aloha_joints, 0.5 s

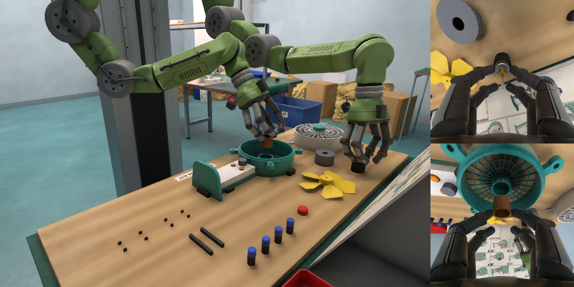R joints -50 -19 41 88 128 98 98, 440 90 109, 56 10 -82, -18 98 0, 29, tips 18 -22 147, 18 23 147, -18 23 147, -18 -22 147. L joints 5 21 28 48 152 106 22, 637 225 59, 16 -9 -98, 49 87 0, 23, tips 19 19 147, 18 -20 146, -18 -14 145, -18 15 146. Torso joints 764. Base. Camera 853 -475 351, -70 61 -37, 67 75 -2
[0.094, 0.360, 0.490, 0.835, 2.657, 1.855, 0.376, 0.18, 0.019, 0.019, 0.147, 0.018, -0.020, 0.146, -0.018, -0.014, 0.145, -0.018, 0.015, 0.146, -0.879, -0.338, 0.707, 1.541, 2.236, 1.713, 1.712, 0.23, 0.018, -0.022, 0.147, 0.018, 0.023, 0.147, -0.018, 0.023, 0.147, -0.018, -0.022, 0.147, 0.764, 0.000, 0.000, 0.000]

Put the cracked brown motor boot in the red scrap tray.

[0.095, 0.362, 0.486, 0.833, 2.659, 1.850, 0.377, 0.07, 0.019, 0.017, 0.147, 0.018, -0.019, 0.146, -0.018, -0.018, 0.146, -0.018, 0.019, 0.147, -0.879, -0.339, 0.723, 1.547, 2.224, 1.739, 1.693, 0.21, 0.018, -0.021, 0.147, 0.018, 0.021, 0.146, -0.018, 0.022, 0.147, -0.018, -0.021, 0.146, 0.764, 0.000, 0.000, 0.000]
